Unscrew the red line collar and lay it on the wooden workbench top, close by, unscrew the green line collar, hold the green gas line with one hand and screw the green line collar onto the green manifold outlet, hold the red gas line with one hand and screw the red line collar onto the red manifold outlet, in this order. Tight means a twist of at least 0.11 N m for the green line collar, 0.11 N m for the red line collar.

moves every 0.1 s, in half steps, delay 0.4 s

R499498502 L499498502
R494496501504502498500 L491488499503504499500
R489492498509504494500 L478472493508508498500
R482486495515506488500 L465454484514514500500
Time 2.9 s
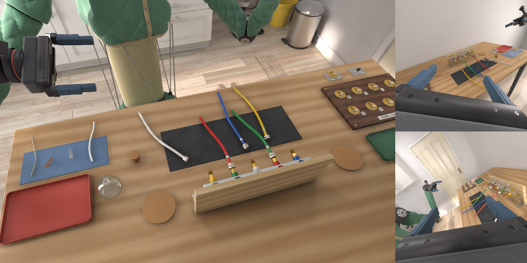C555 R448593359597513523518530406110e312671387 L577599452479522405411535528110e569698558

R476482494523508484500 L450438477521520501500
R474482493526508481500 L441428474524524504500
R470480490530510479500 L433422471526524507460
R469480489529510478500 L430424469525524514460
R469480489529510478500 L429426466524524518460
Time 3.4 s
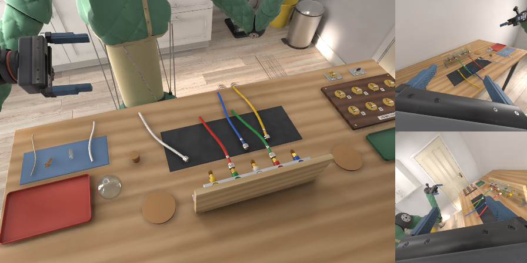C555 R445591358598503519517539409110e311675391 L570590448470531410414532540110e585684557

R472482489529508478500 L432434468521522519460
R473484490526506481500 L440444471517518521478
R475486491523506484500 L446452472515514521500
R480488494520506484500 L454460475512510518500
R483490494516504486500 L463470481511508516500e518416505
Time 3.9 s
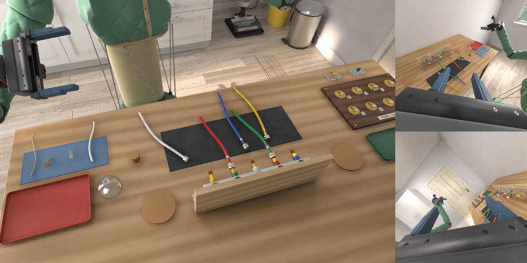C555 R438586354598480509519559421110e310684402 L552572439447545428423510563030e612642555

R484490495514504490500 L467474481509506515500e514434497
R484490495514504490500 L467476481509506515500e512480453
R484490495515504488500 L462480473512504515500e511522402
R484492492516504486500 L460484462515502514500e509542375
R484492492518504488500 L456484457515502514500e504526379
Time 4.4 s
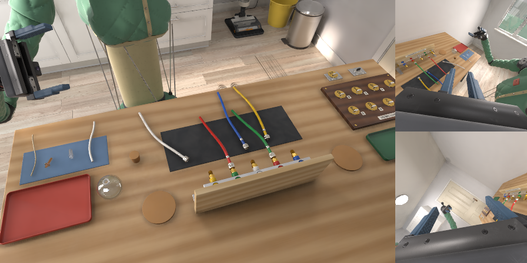C555 R433584352595467500524569432110e309689408 L541563432434544439429489569028e619617555

R481492493519504486500 L451488454517500514500e502510390
R478488493521504483500e505516518 L448494445522496510500
R477490492525504480500e501514520 L444502433526494507500
R479490489527504480500e486500517 L443514418530490505500
R481494485530504479460e471486512 L445526412532486502500
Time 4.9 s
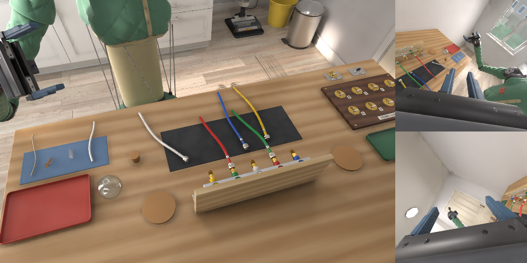C555 R429582350590457490530576442110e308691413 L531559422427543447433470568028e621621528

R488498485532504480460e450464503 L449532413533484497500
R498502484532504483460e427432491 L455538414532484495500
R519512489525502495500e417402470 L466534431526486493500
R538522493517500506460e417376451 L475530446520488494500
R548528493512498510460e430368443 L481528452518488495500
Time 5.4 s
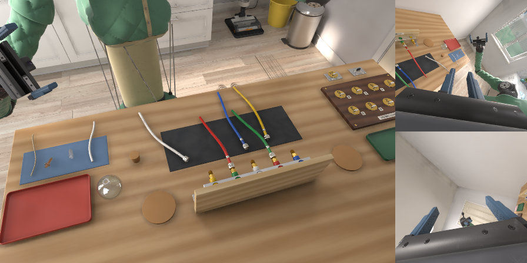C555 R425580346580446474543582463110e301688417 L517564400430555454429450550028e618616496

R554536490512500515476e452374438 L485528453519488493500
R560538491504502519500e477394435 L484532447520488491500
R561542490499504521500e500422438 L485536445520488491500
R564540489496504521500e515434436 L486538444518486490500
R566542490492504523500e527446436 L488544445518486488500
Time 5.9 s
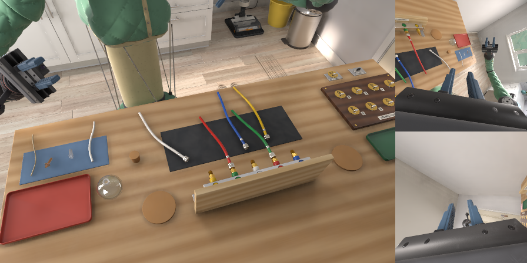C555 R435587342582454465540588477026e281658406 L509573383439568460421446530028e613611478

R568542491488506526500e536458437 L492546442519484486500
R575544491483508527500e543462433 L497554434519482481500
R579548489480508530500e553468432 L504566431519482479500
R580548490479508532500e558470433 L514574430515482474500
R579542496479508532500e560468434 L526580434511484469500
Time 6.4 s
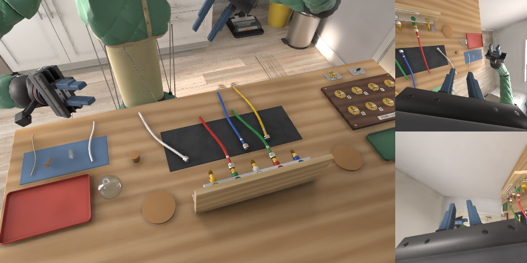C555 R451599338587468463521593471026e284642391 L506585367451580467413451510028e607607463

R575538501481508533500e561464435 L538582441507484467500
R573536504483510534500e562464438 L548584448504486464500
R568532508484510535500e565456440 L552584453501488462500
R563530510486510536500e565444440 L553586455499488464500
R559526512489510536500e571442441 L548590455502488468500
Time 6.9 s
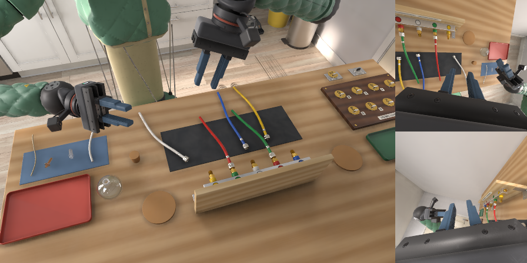C555 R472612335590486459493588454026e298633375 L510606348478594473404474490028e599603450

R556524513491510537500 L543590456507486471500
R554522516492510538500 L532586461508488477500
R550520518493512536500 L521574468508490484500
R550516523493512536500 L512558477508490491500
R550514523493512536500 L504542486507492497500
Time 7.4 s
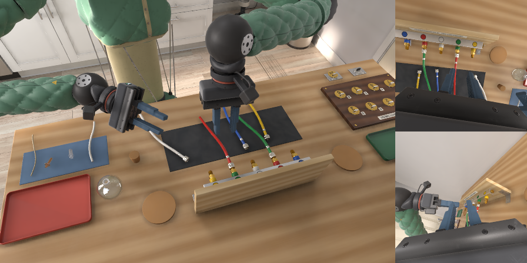C555 R487620337587507452465576446026e311623363 L522628336507596475402502480028e596604446

R548514521495512537500 L503522495
R547516523495512537500 L500506500501500498500
R545516522495514537500 L501496503500500500500
R543518518495514537500
R542520515496514536500 L501496503
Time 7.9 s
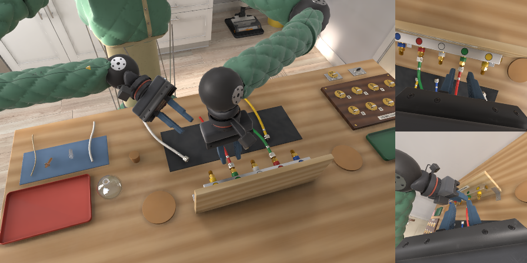C555 R501627341574533441434554447026e338606348 L526645328519597484405514472028e590608439

R543524514496516536500
R542528508497516534500e615470491 Le493508493
R542534501497518534500 L499496502
R538540493498518529500
R531544485498518525500
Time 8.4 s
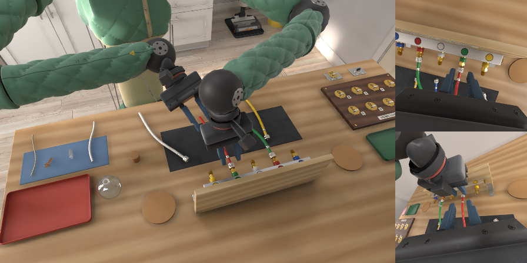C555 R512632345554550432416529454026e360597343 L526645328519597484405514472028e590608439

R522540481500516519500
R514530483500512512500
R505516492
R501504498
hold
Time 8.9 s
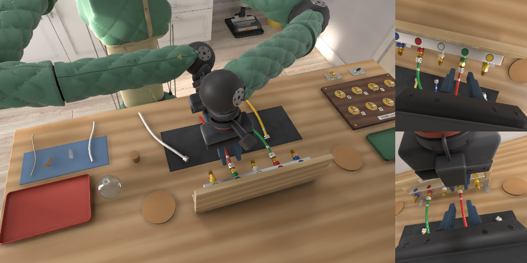C555 R523644342526560424405502469026e391592343 L527645328519597484405514472028e590608439

hold
hold
hold
hold
R494494501 L494494501
hold
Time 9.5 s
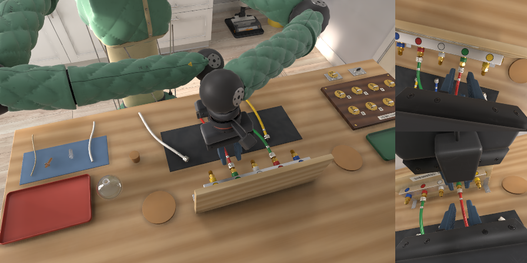C555 R524647341523560423404500471026e394593343 L527645328519597484405514472028e590608439

L494496501
hold
hold
R499506497 L501510503
R500516493 L503524502
R502524489 L504530500
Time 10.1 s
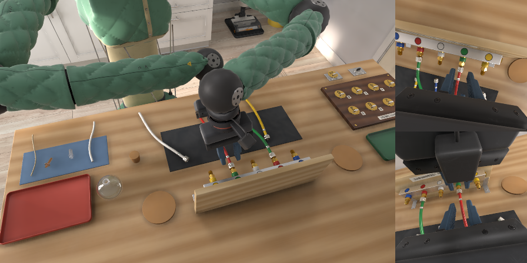C555 R523646341523560423404500471026e393593343 L526645328519597484405514472028e590608438

R504524491 L503528499
R503520492 L502526501
R500514496 L502522501
R499504497 L499510502
hold
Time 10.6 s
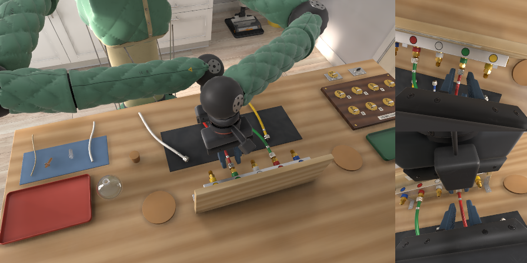C555 R524650339523560423404500472026e393595343 L527650328519597484405514472028e590610439

hold
R499498502500502500474 L499496502500500500481
R499498502
R497496501500500500500
R497496501
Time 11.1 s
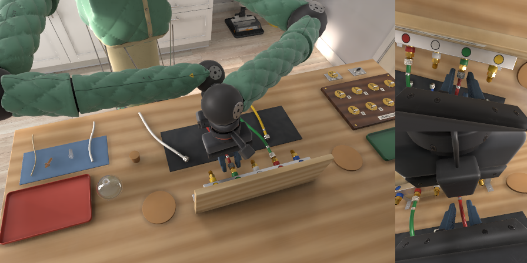C555 R525653338523560423404500471026e394597343 L528655328519597484405514472028e590613440

hold
hold
hold
hold
hold
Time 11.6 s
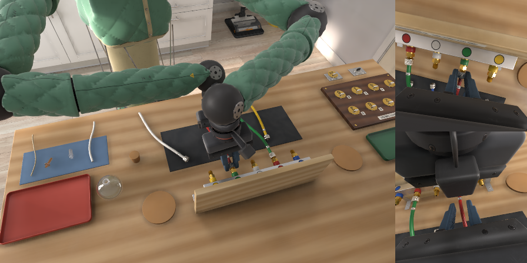C555 R525654338522560423404500472014e394597343 L528655328519597484405514472016e590613440

hold
L497498501500500504500
L497496501498500511500
L497496501496500514500
L497496501494500513500
L497498501494500513500
L496498500496500514500
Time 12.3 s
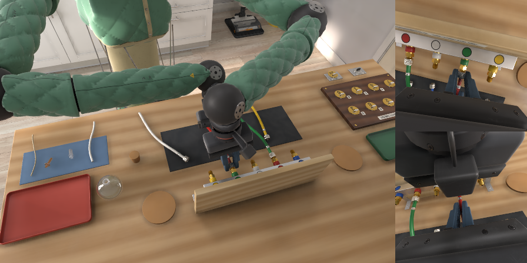C555 R525654338522560423404500472007e394597343 L528655328515597483405510472016e591614441

L496498500496500514500
L496498500496500514500
L496498500495500516500
L497496501496500514500
L497496501496500514500
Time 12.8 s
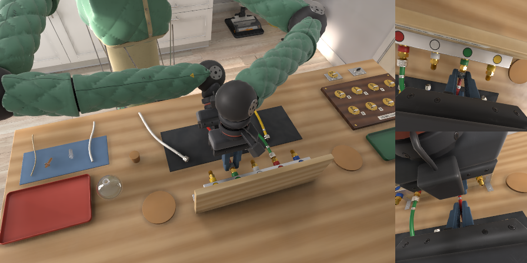C555 R525654338522560423404500472007e394597343 L527655328503598479404497472016e593618445

L496496500496500514500
L496498500496500514500
L497496501495500511500
L496498502494500513500
L496498502496498514500
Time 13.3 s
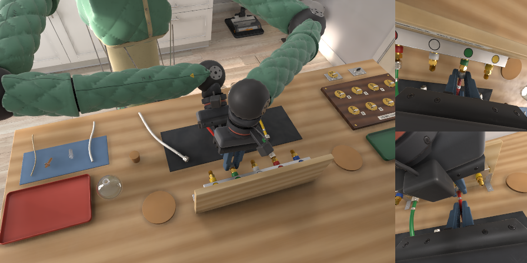C555 R525654338522560423404500472007e394597343 L527655328489596476406482473016e596622449

L494498501496500514500
L494496501496500514500
L494496501496500514500
L496496502496500514500
L496496502496500514500
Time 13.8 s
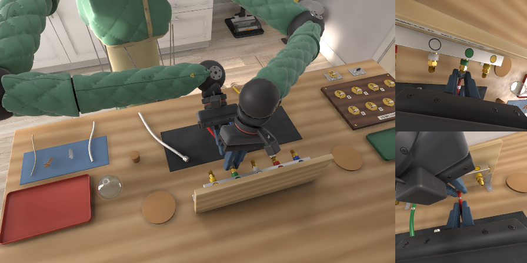C555 R525654338522560423404500472007e394597343 L527655328477593471409469473016e597626454

L496496502496500514500
L494496501496500514500
L494496501497500515500
L494496501497500515500
L497496501496500514500
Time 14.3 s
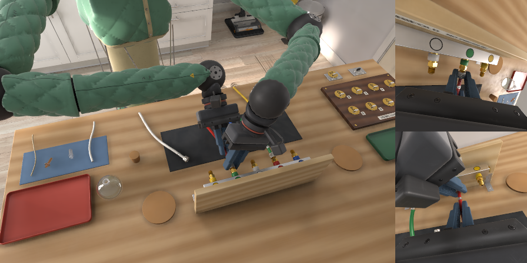C555 R525654338522560423404500472007e394597343 L527654328466588468413457475016e599631458

L497496501496500514500
L497496501496500514500
L496496500496500514500
L496496500496500514500
L494496501496500514500
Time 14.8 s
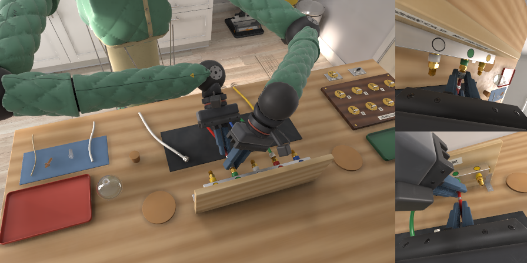C555 R525653338522560423404500472007e394597343 L526654328455582465419446476016e599635460

L497496501495500511510
L497496501497498508507
hold
L497498501500500500500
L497498501501502498500
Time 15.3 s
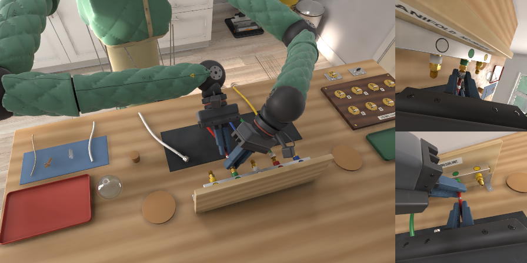C555 R525654338522560423404500472007e394597343 L526654328444574462428434479016e599641465

L494494498512508493500
L492490497520514487500
L486502496520512484500
R496496502 L482516495515508484500
L479526496510504480500
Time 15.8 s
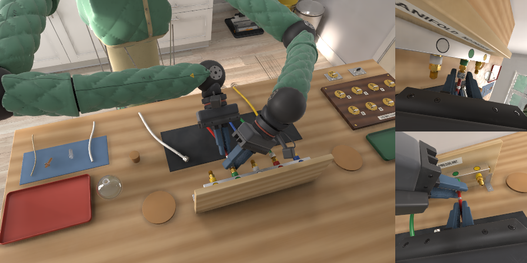C555 R525654338522560423404500472007e394597343 L526654328443574463428434479023e599641465

L477534495506502480500
R499496502 L481534497506500480500
L486534500506500480500
L501528503506500480500
L516516508506500480500
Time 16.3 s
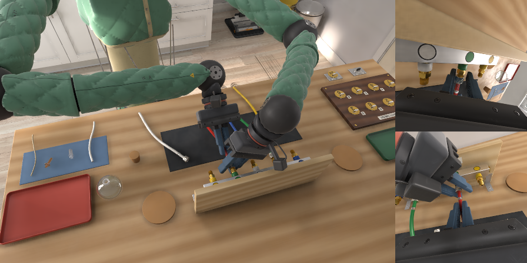C555 R525653338522560423404500472007e394597343 L523659326455587479416451476025e594633453

L523492508506500480500
R496496502 L521474509506500480500
L515462507506500480500
L513458506506500480500
R497498501 L511460505504500483500
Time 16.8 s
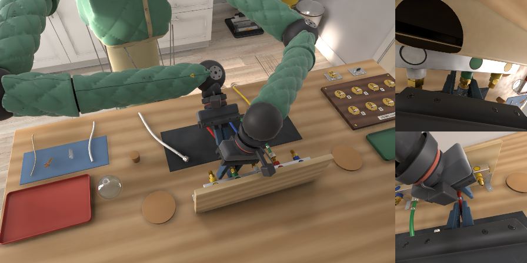C555 R525653338522560423404500472007e394597343 L524665327470594484409467473024e593631450

L507462504503500488500
L505476503503500492500
hold
hold
R499496502
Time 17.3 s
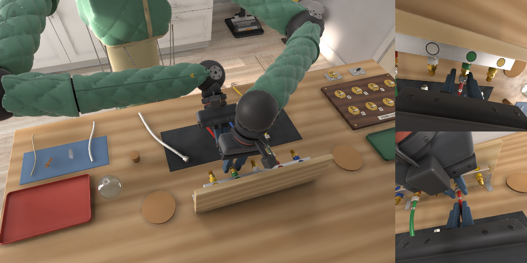C555 R525654338523560423404500472007e394597343 L528655328487599489405485472024e593620445

L499498502
L489496498
L480496494
L481508497
L488520500
L488528500
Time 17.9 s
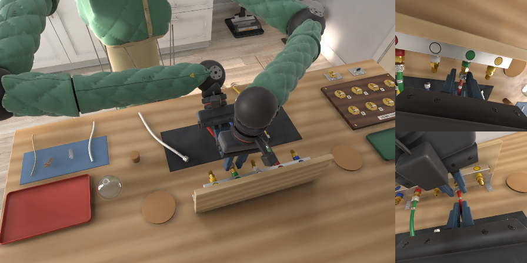C555 R525653338522560423404500472007e394597343 L528654328489599489405486472023e593619444

L488530500
L488530500
L491528499
L502518504
L512506508
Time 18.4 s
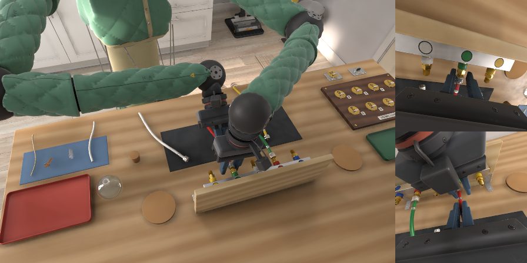C555 R525653338522560423404500472007e394597343 L526660327489599489405487472025e591621443

L513488506
L507472504
L503466502
R497496501 L503464502
L503464502
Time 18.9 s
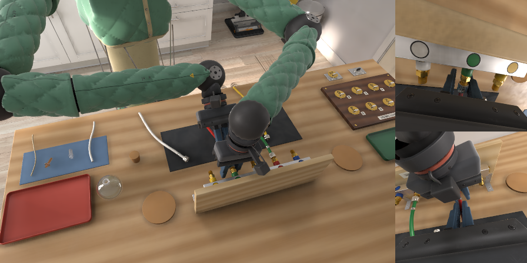C555 R525653338523560423404500472007e394597343 L527663328489599489405486472024e592623445

L501466503
L493476500
L482488498
L481506497
L488520497
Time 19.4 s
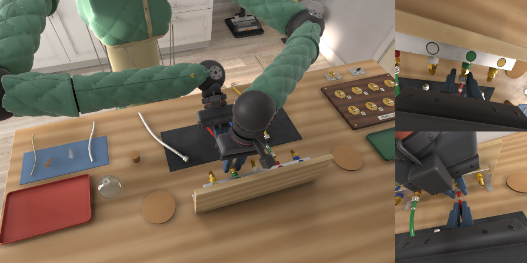C555 R525653338523560423404500472007e394597343 L528656328489599489405486472024e593620445

L489528498
R498498503 L489530498
L488530500
L490528501
R497496501 L501520503
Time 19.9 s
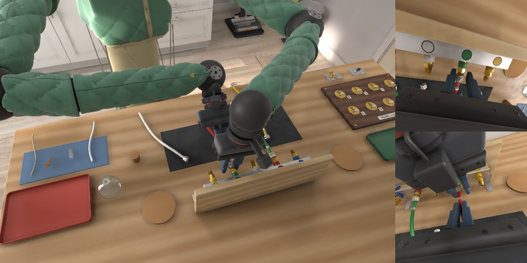C555 R525653338522560423404500472007e394597343 L526658328489599489405487472024e591621443

L513506506
L515488507
L508472505
L504464505
R497496501 L503464502e497484491
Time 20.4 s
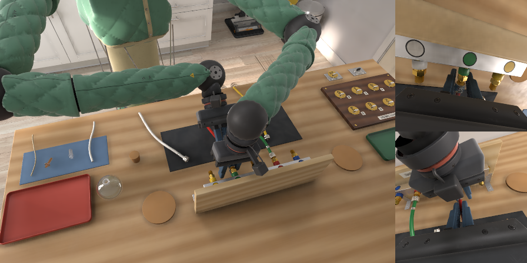C555 R525653338522560423404500472007e394597343 L526664327489599489405486472023e591623444

L503464502
L502466501
L491476499
L481488497
L481506497
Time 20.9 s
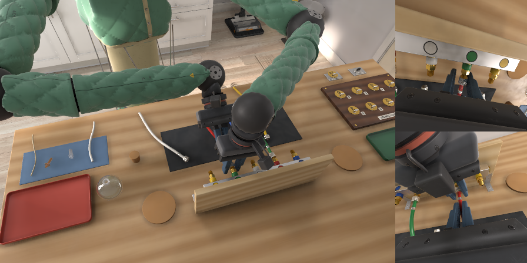C555 R525653338523560423404500472007e394597343 L528658328489599489405486472024e593620445

L487520499
L489528498
R498496503 L489530498
L488530500
L492528502
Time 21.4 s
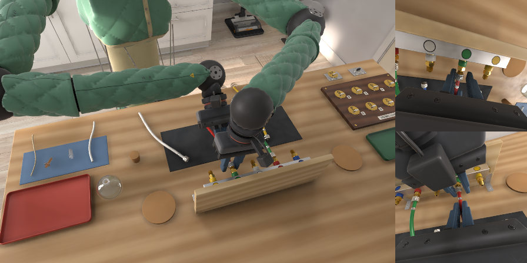C555 R525653338522560423404500472007e394597343 L526656328489599489405487472025e592619444

L502518504
R497496501 L512506508
L513488506
L507474504
L503466502
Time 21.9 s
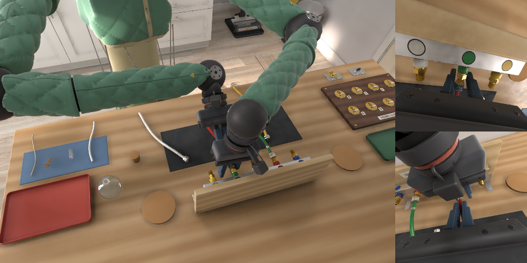C555 R525653338522560423404500472007e394597343 L525664328489599490405486472023e591623444

R497498501 L505464503
L505464503
L501468503
L491476499
L482488495
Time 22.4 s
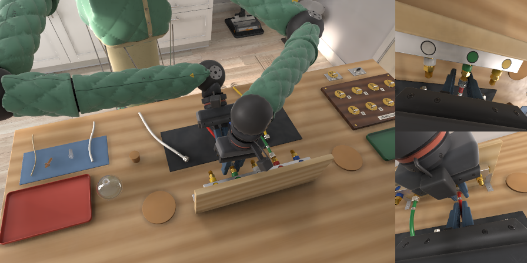C555 R525653338523560423404500472007e394597343 L528659328489599489405486472024e593620445

L482506495
L487520499
L490528501
R499496502 L488528500
L488530500
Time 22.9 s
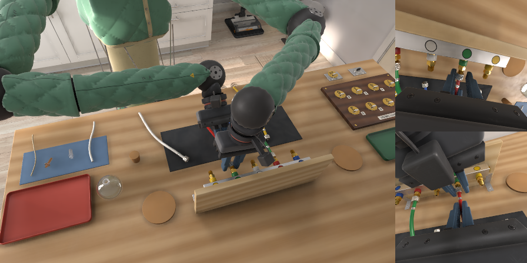C555 R525654338522560423404500472007e394597343 L526655328489599489405486472024e592619444

L491530499
L502520504
L512506508
R496496502 L513488506
L507472504
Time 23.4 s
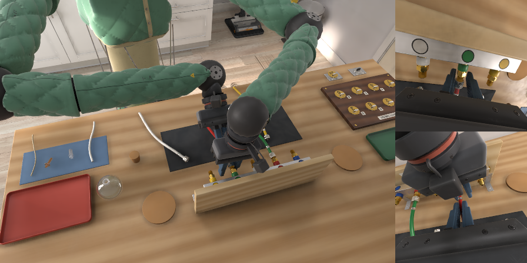C555 R525654338522560423404500472007e394597343 L525663328489599489405486472024e591622444

L505464503
L505464503
R495496504 L505464503
R496496507 L502466504
R495498508 L498474503
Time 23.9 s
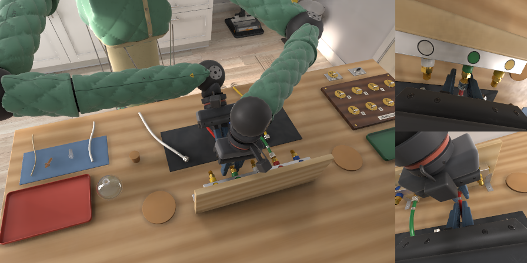C555 R525653338523560423404500472007e394597343 L527660328489599489405486472024e593621445

R495498511 L491482503
hold
hold
hold
hold
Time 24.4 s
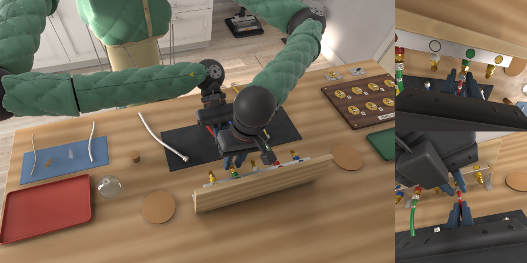C555 R524653339522560423404500472007e394597343 L528654329489599489405486472023e593618445

R497496505
hold
L492498497
L487504494
L487516494
L489526498
L488532500
L488532500
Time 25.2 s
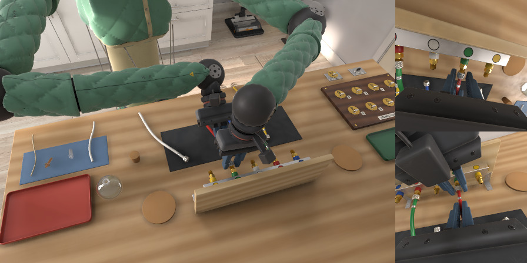C555 R524653339522560423404500472007e394597343 L526654328489599489405486472023e592618444

L488534500
L494532498
L505520503
L516504505
L517484506
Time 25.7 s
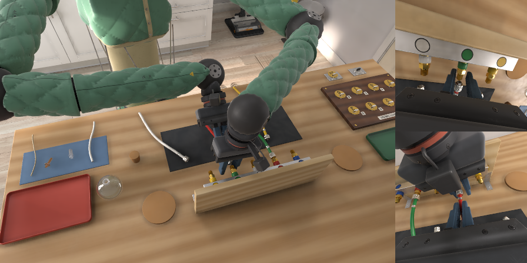C555 R524653340522560423404500472007e394597343 L525661328489599489405486472024e591622444

L507470504
L502462504
L501462503
R497498498 L503462502
R498498496 L502464501
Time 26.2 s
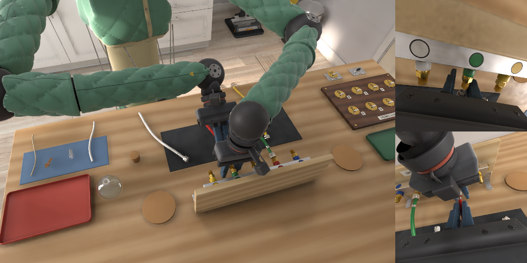C555 R524654340522560423404500472007e394597343 L527664328489599489405486472023e592623445

R497496501 L496472502
R497496508 L488482504
hold
L494494501
L497496501
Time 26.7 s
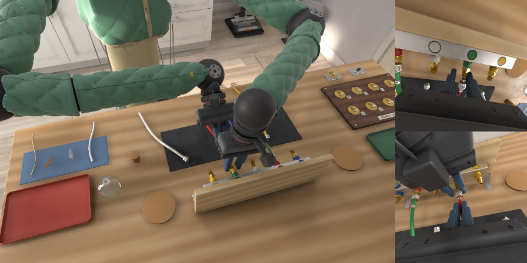C555 R524654339522560423404500472007e394597343 L528655329489599489405486472023e593618445

hold
hold
hold
hold
L498496503
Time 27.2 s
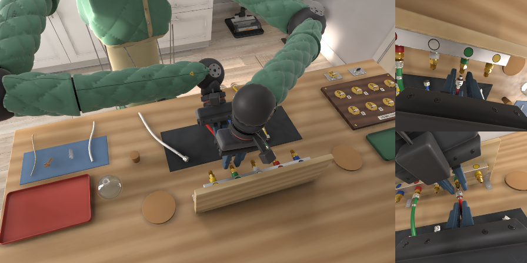C555 R524654340522560423404500472007e394598343 L527653329489599489405486472023e593618445

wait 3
L492500497
L487504494
L487516494
L491526496
L493530500
L493530500
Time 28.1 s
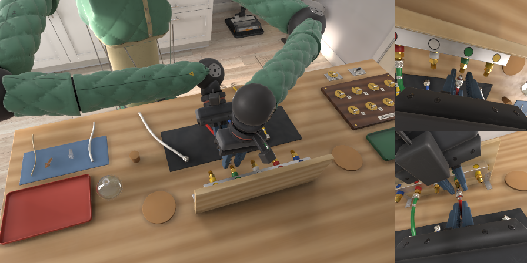C555 R524654340522560423404500472007e394598343 L526654329489599489405486472023e592618444

L493532500
L494530501
L505518503
L517504506
L515484507
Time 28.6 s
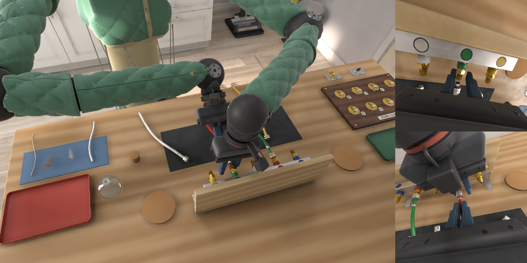C555 R524654340522560423404500472007e394598343 L525661328489599489405486472023e591622444

L507470504
L502462501
L502462501
R497496498 L502462504
R498496496 L502462504
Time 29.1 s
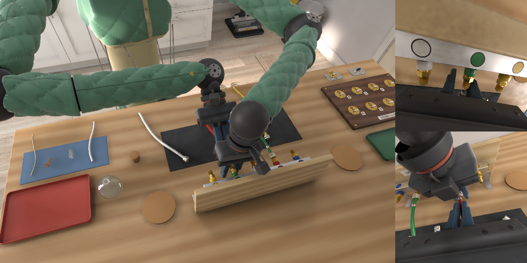C555 R524654340522560423404500472007e394598343 L527664329489599489405486472023e593622446

R498496499 L495472504
R498498506 L489482502
R497498508 L489490502
hold
hold
